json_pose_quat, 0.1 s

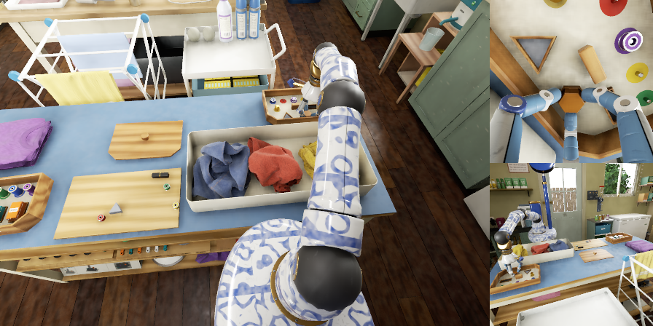R 677 -175 30, 0 1 -100, 50 -86 -1, 32, tips 0 -24 147, 20 12 146, -22 11 147. Base. Camera 10 144 738, 54 -5 -84, -10 -100 0
{"arm": {"position": [0.677, -0.175, 0.030], "rotation": [0.003, -0.965, -0.261, -0.001], "gripper": 0.032, "thumb": [0.000, -0.024, 0.147], "index": [0.020, 0.012, 0.146], "middle": [-0.022, 0.011, 0.147]}, "base": [0.000, 0.000, 0.000]}

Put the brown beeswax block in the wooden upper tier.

{"arm": {"position": [0.677, -0.175, 0.031], "gripper": 0.043, "thumb": [0.000, -0.029, 0.147], "index": [0.026, 0.015, 0.146], "middle": [-0.026, 0.014, 0.147]}}
